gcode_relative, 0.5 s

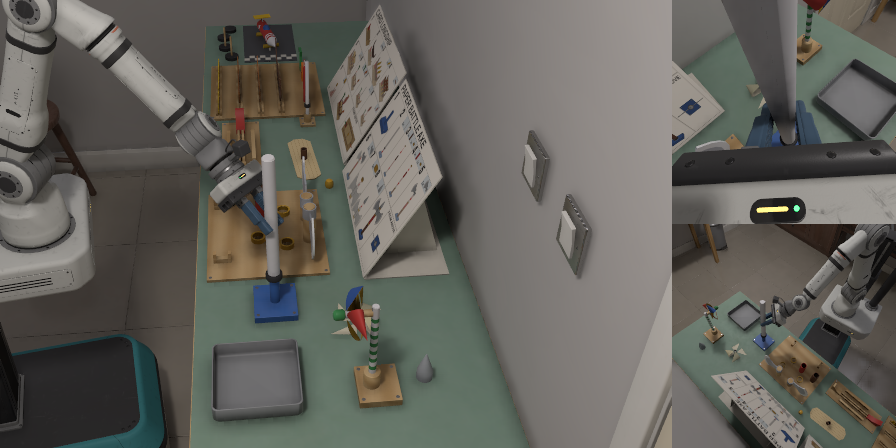R 532 -305 210, 49 -60 -63, -78 -63 0, 23. Base. Camera 309 -1521 1167, 22 76 -61, 96 -27 1

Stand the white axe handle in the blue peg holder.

G91 G1 X0.5 Y0.2 Z-50.9 A0.0 B0.0 C0.0 S18.4
